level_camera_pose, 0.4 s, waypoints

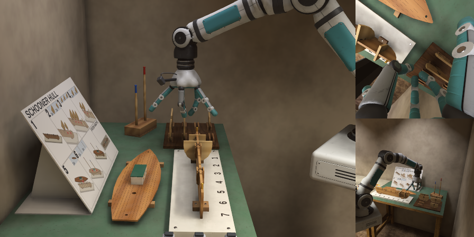R 30 377 1340, 2 100 -6, 34 5 94, 19, tips 0 -17 146, 112 -36 130, 11 14 146, -10 15 146, -110 -35 132. Base. Camera 517, 0 28 96, 100 -1 0
R508594585502600494534505594019t500500500i500500500m500500500r500500500l500500500 B500500500

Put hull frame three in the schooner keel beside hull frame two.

R504594597502600505490495599019t500499501i501500499m500499501r500499500l497499497
